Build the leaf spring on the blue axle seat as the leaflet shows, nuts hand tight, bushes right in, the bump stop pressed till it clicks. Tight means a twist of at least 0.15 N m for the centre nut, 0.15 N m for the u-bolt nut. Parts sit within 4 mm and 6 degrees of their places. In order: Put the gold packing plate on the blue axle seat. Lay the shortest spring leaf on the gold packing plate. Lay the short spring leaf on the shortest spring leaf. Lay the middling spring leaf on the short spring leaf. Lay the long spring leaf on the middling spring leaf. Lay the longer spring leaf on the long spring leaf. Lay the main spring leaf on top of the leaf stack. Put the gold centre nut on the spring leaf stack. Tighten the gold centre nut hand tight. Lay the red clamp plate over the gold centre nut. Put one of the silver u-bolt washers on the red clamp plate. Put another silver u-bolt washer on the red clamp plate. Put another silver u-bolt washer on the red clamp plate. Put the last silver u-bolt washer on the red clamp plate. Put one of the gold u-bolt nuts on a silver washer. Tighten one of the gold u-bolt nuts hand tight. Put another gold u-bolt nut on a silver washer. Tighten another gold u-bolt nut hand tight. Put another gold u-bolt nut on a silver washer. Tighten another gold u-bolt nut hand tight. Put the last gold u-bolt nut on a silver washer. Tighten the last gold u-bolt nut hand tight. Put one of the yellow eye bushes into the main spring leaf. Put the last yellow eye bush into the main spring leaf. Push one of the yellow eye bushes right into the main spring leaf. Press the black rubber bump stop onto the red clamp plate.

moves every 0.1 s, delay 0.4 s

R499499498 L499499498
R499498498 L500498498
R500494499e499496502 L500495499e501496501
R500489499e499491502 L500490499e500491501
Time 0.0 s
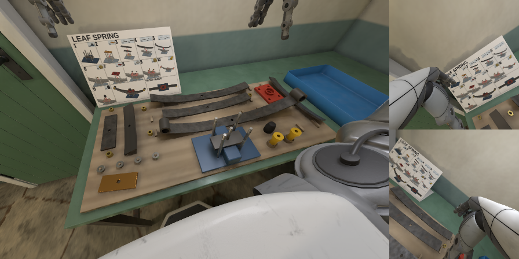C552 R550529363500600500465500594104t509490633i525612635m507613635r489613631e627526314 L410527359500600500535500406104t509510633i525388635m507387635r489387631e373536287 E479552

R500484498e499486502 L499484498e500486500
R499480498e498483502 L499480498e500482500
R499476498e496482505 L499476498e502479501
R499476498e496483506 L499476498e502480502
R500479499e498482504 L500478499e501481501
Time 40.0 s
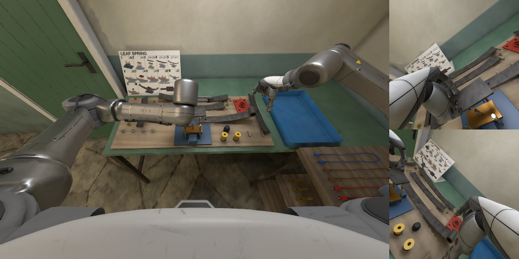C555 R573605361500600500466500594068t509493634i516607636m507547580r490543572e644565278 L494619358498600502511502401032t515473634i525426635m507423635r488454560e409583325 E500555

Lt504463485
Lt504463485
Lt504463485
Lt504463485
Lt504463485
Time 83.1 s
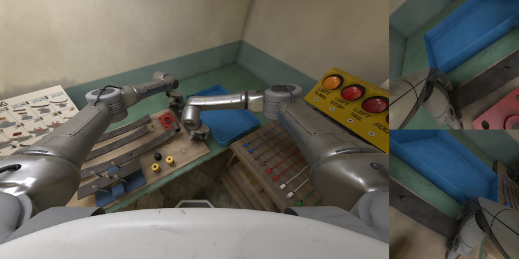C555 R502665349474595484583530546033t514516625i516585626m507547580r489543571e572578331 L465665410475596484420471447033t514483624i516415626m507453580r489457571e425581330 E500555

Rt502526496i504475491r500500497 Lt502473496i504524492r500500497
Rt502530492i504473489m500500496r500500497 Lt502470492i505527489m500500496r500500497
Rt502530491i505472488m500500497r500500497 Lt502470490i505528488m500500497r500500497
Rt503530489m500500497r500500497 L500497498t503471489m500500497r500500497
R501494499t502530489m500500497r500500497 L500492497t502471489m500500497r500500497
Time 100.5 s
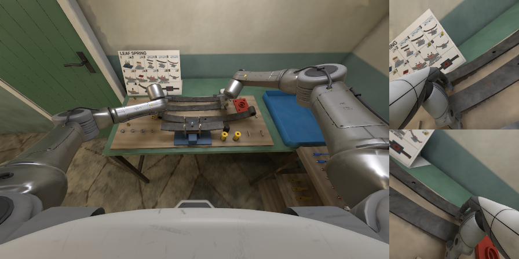C555 R544659414500600502500498600035t514515626i516586627m507547580r489544571e590562330 L451660410500600502506502400035t513485626i516414628m507453580r489456571e398591315 E500555

R500505498 L500505499
R500510498500500501500 L500511499501499500500
R499512498 L500514499e508506501
R499511499 L501512499e508505501
R500506499 L500506499
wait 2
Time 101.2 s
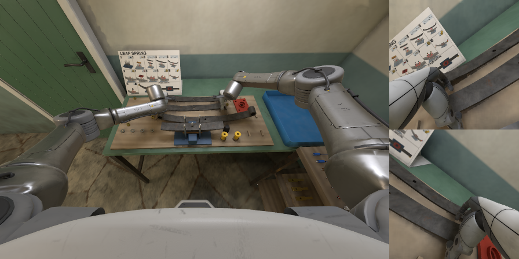C555 R544662413500600502500498600035t514515626i516586627m507547580r489544571e590564330 L451663411500600502507502400035t513485626i516414628m507453580r489456571e399593315 E500555

hold
R500499498
Rt501503496i500497497 Lt501496496i500503496
Rt501505496i500495496 Lt501495496i500504496
Ri500495497 Li501504497
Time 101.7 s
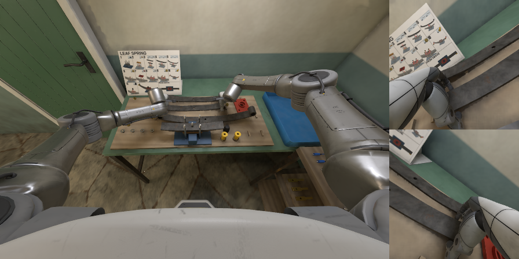C555 R544665414499600502500498600035t514515626i516586627m507547580r489544571e589566330 L452666411500600502507502400035t513485626i516414628m507453580r489456571e400594315 E500555

Rt500499501i501496499 Lt500502502i501504499
Rt500508501i502490498m500500498r500500499 Lt500498502i501504499
Rt501521498i503480494m500500496r500500497 Lt500485500i502515496m500500497r500500498
Rt502531493i504472489 Lt502472494i504525491r500500497
Rt502529492i505473489m500500497r500500497 Lt502469492i504527489m500500496r500500497
Rt502529489i505471487m500500497r500500497 Lt502470490i505529487m500500497r500500497
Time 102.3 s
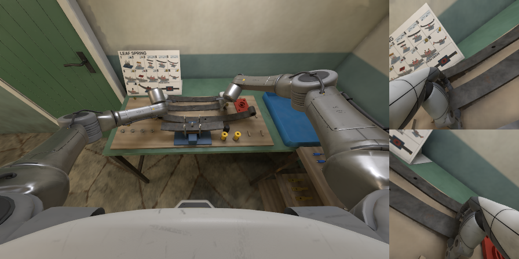C555 R544665414499600502500498600030t514518624i517582624m507547580r489544571e589566329 L451666411500600502507502400031t514483624i517418624m507453580r489456571e400594315 E500555

Rt502529489m500500497r500500497 Lt502470489m500500497r500500497
Rt502528490m500500497r500500497 Lt502471489m500500497r500500497
Rt502528491m500500497r500501497 Lt502471490i505528488m500500497r500499497
Rt502528491m500500497r500501497 Lt502471491m500500497r500499497
Rt502528491m500500497r500501497 Lt502471491m500500497r500499497
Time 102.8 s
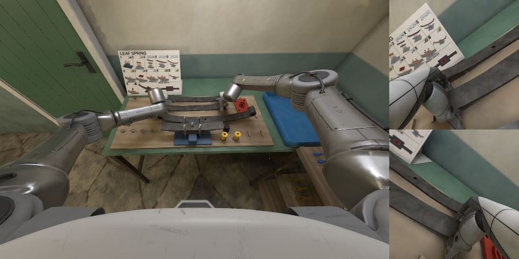C555 R544665413499600501500499600026t515521623i516580623m507547575r489544567e589566329 L451666410500600502507502400027t515480624i517420623m507453575r489456567e400594315 E500555

Rt502528491m500500497 Lt502471491m500500497r500499497
R500496498t502528491m500501498r500501498 Lt502471491m500499497
Rt502528491m500501498 L501496499t502471491r500499499
Rt502528491m500501499r500502499 Lt502471491
Rt502528491 Lt502471491
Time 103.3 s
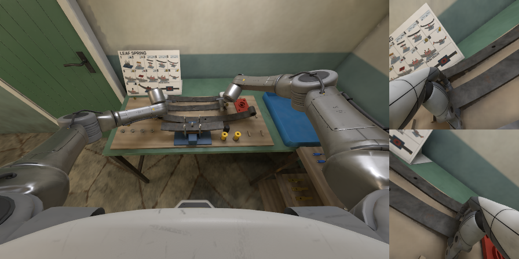C555 R544665413499600502500498600026t515521623i517580623m507547570r489545562e589566329 L451666410500600503507503400027t515480623i517421623m507453571r489455562e400594314 E500555

Rt502528491 L500497498t502471491
R499496498t502528491 L500496498t501471491
R499490498t502528491 L500490498t501471491
R499483498t502528491 L500483498t501471491
R500476497t502528491 L500476498t501471491
R500470497t501528491 L501470498t501471491
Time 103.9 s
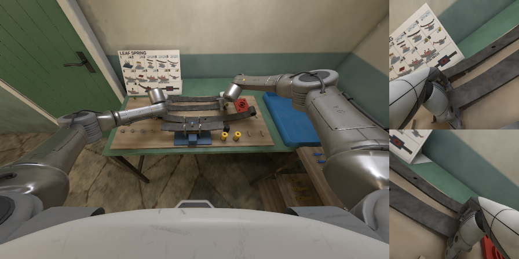C555 R544665413499600502500498600027t515521623i517580623m507548568r489547560e589566329 L452666410500600502507502400027t515480623i517421623m507452568r489454560e400594314 E500555

R500463498t501528491 L501463499t501471491
R500459498t501528491 L500458499t501471491e494478508
R500455498t501528491 L500456499t501471491e493476507
R499454498t501528491 L500454499t501471491e495476508
R500454498t501528491 L500454498t501471491e496477507
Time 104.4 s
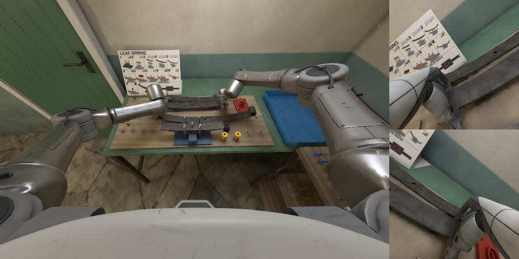C555 R544655413499600502500498600027t515521623i517580623m507548568r489547560e593558329 L452657410500600503507503400027t515480623i517421623m507452568r489454560e396589315 E500555

R500454498500500500500t501528491 L500454498t501471491e496475507
R500454498t501528491 L500454498t501471491
R500456497t501528491 L500455497t501471491
R500460491t501528491 L500459493t501471491
R500466485t501528491 L500466486t501471491
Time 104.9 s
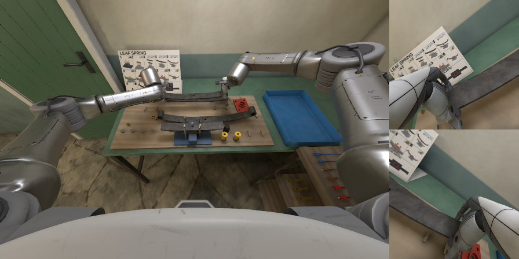C555 R544634413499600502500498600027t515521623i517580623m507548568r489547560e598544327 L452635410500600503507503400027t515480623i517421623m507452568r489454560e391576317 E500555

R499475478t501528491e507482494 L499475479t501471491
R499484473t501528491 L499483474t501471491
R499494470t501528491 L499494471t501471491e488497492
R500502469t501528491 L500502469t501471491e488500491
R499506468t501528491 L499506468t501471491
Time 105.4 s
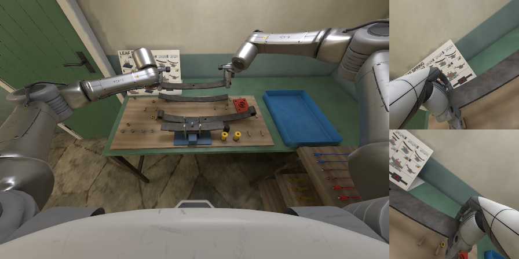C555 R544615409499600502500498600027t515521623i517580623m507548568r489547560e603532323 L451616406500600503507503400027t515480623i517421623m507452568r489454560e386567317 E500555

R499507466t501528491 L499506467499501500500t501471491
R499507465t501528491 L499507465t501471491
R499507464499501501500t501528491 L499507464t501471491
R499507463t501528491 L499508464499500501500t501471491
R499508463t501528491 L500508464t501471491
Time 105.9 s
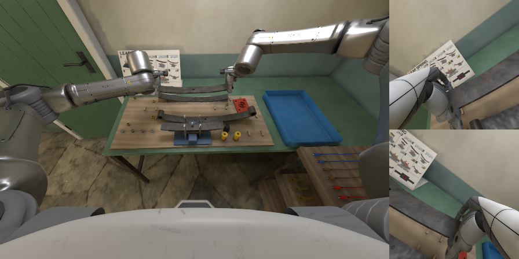C555 R543615395499600503500497600027t515521623i517580623m507548568r489547560e609529319 L451616392500600503507503400027t515480623i517421623m507452568r489454560e378568311 E500555

R499509463t501528491 L500508463t501471491e491505489
R499509462t501528491 L499508462t501471491e491505488
R499508462t501528491 L499508463t501471491i506529487e493506489
R499508463t501528491 L499508464t500471491e493507489
R499506469499500500500t501528491 L500507469t500471491i504529487e496506492
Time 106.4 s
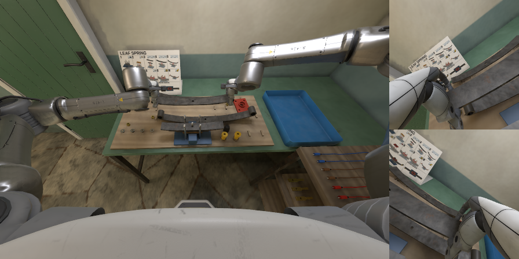C555 R543620376498600502501498600027t515521623i517580623m507548568r489547560e614530316 L450621374499600503506503400027t515480623i517421623m507452568r489454560e372572304 E500555

R499504478t501528491 L501504477t501472491
R500501488t501528491 L501501487t501471492
Rt501528491 Lt501471491
Rt500528491 L500498499499500501500t501470491
Rt500528491 Lt501470491
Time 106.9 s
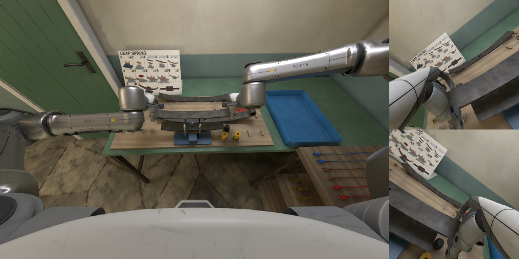C555 R542625360498600502501498600027t515521623i517580623m507548568r489547560e618532314 L450625357499600503507503400027t515480623i519421623m507452568r489454560e368575298 E500555

Rt500528491 Lt501470491
R500497498t500528491 Lt501470491
Rt500528491 Lt501470491
Rt500528491 Lt501470491
Rt500528491 Lt501470491
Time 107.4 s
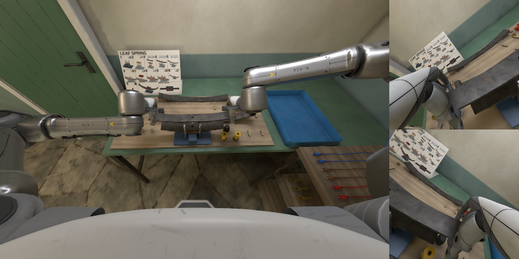C555 R542626358498600501501499600027t515521623i517580623m507548568r489547560e617532314 L450626355498600501506502400028t514480624i517421623m507452568r489454560e368575298 E500555

Rt500528491 Lt501470491
Rt500528491 Lt501470491
Rt500528491 Lt501470491
R501498498t500528491 L500498498t501470491
R501499498t500528491 Lt501470491
Rt500528491 Lt501470491
Rt500528491 L499498499t501470491
Rt500528491 Lt501470491
Rt500528491 Lt501470491
Rt500528491 L499497499501499500500t501470491
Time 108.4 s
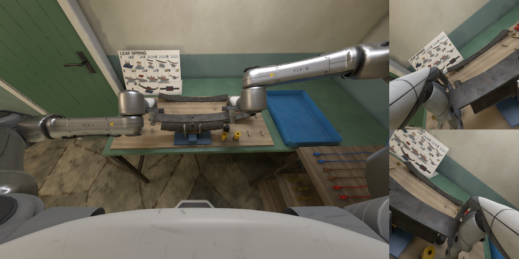C555 R542626358498600501501499600027t515521623i517580623m507548568r489547560e617532314 L450626355498600501506502400028t514480624i517421623m507452568r489454560e368575298 E500555

R500498499501501500500t500528491 L499498500t501470491
R500500498502501500500t500528491 L499500500501499500500t501470491
R500502498t500528491 L499502499t501470491
R500504498t500528491 L499503498501500500500t501470491
R500504498t500528491 L500503498t501470491
R500503498t500528491 L500504499t501470491
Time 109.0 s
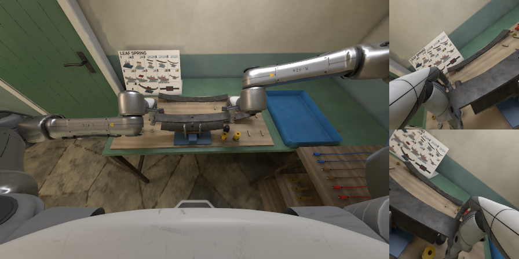C555 R542626358498600502501498600027t515521623i517580623m507548568r489547560e617533315 L450626356498600502506502400028t514480624i517421623m507452568r489454560e368576298 E500555

R500503499t500528491 L500504499t501470491
R500503499t500528491 L500503498t501470491
R501503498t500528491 L500503498t501470491
R501503498t500528491 L500503498t501470491
R500503498t500528491 L500503498t501470491
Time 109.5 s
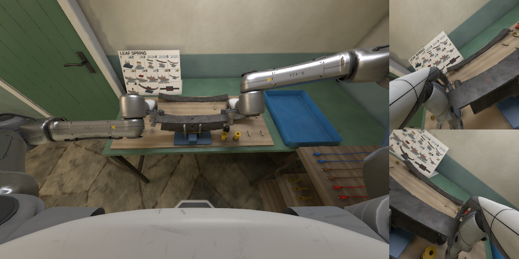C555 R542629358498600503501497600027t515521623i517580623m507548568r489547560e617535316 L450630356498600503505503400028t514480624i517421623m507452568r489454560e368578297 E500555

R500503499t500528491 L500503499t501470491
R500503499t500528491 L500503499t501470491
R501503498t500528491 L500503499t501470491
R501503498t500528491 L500503498t501470491
R500503498t499528491e496502503 L500503498t501470491
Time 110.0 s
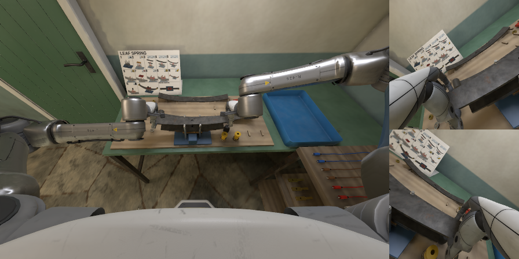C555 R542632358498600503501497600027t515521623i517580623m507548568r489547560e616538316 L450633356498600503506503400028t514480624i517421623m507452568r489454560e368580296 E500555

R500504498t499528491e496503503 L500503498t501470491
R500503498t499528491e498503502 L500503499t501470491
R501503498t499528491e499505501 L500503499t501470491
R501503499t499528491e497505502 L500503499t501470491
R501504498t499528491e497505502 L500504498t501470491
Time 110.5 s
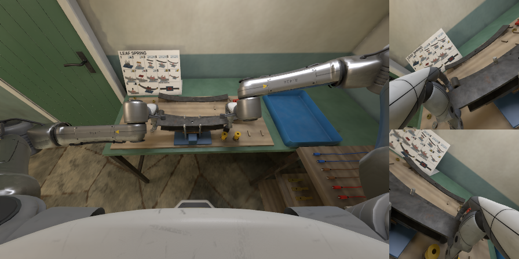C555 R542636358498600503501497600027t515521623i517580623m507548568r489547560e615539317 L450636356498600503506503400028t514480624i517421623m507452568r489454560e369582296 E500555

R500503499t499528491e498502502 L500503499t501470491
R500503499t499528491 L500503499t501470491
R500503498t499528491 L500503498t501470491
R501504498t499528491 L500503498t501470491
R501503499t499528491 L500503498t501470491
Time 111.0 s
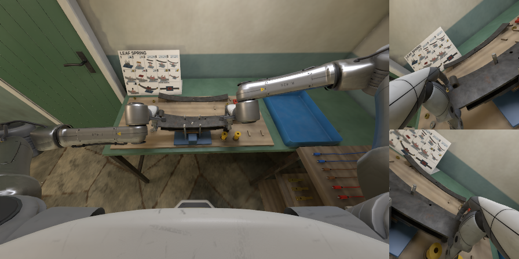C555 R542639358498600503501497600027t515521623i517580623m507548568r489547560e615541317 L450639356498600503505503400028t514480624i517421623m507452568r489454560e369583295 E500555

R500502499t499528491 L500503498t501470491
R500502498t499528491 L500503499t501470491
R500502498t499528491 L500502499t501470491
R501501498t499528491 Lt501470491
R500497499t499528492 L500497499t501471492
